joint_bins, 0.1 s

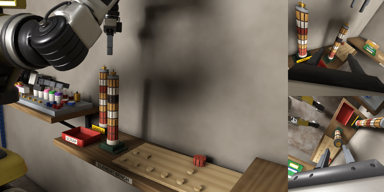R joints 138 9 -126 79 -37 81 103, 449 -42 412, -2 0 -100, 80 60 -1, 40. L joints -13 45 4 131 96 -46 -37, 377 145 263, 48 -85 -23, -84 -52 16, 76. Torso joints 406. Base. Camera -305 -626 442, 85 48 -21, 50 -87 3

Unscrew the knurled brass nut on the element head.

127 127 124 128 129 125 167 93 136 117 113 124 117 135 124 176 128 128 128 128
